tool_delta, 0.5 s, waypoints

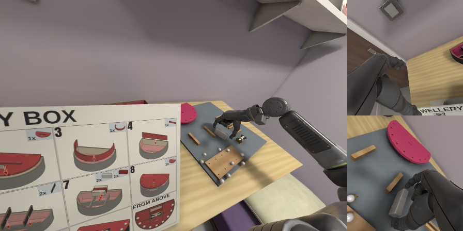R 311 342 404, 0 100 0, -73 0 69, 50, tips 15 2 125, 15 91 125, 6 44 74, -10 40 66, -21 39 60. L -283 -18 138, 0 100 0, 60 0 -80, 96, tips 15 12 123, 23 -106 124, 6 -106 125, -10 -40 66, -21 -39 60. Base. Head -38 22. Camera 387, 12 59 80, 98 -20 0

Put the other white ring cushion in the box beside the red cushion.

R500500504500500500488t500510500i500495500m500500500r500500500l500500500 L500500500500500500500t500500500i499500500m500500500r500500500l500500500 B500500500
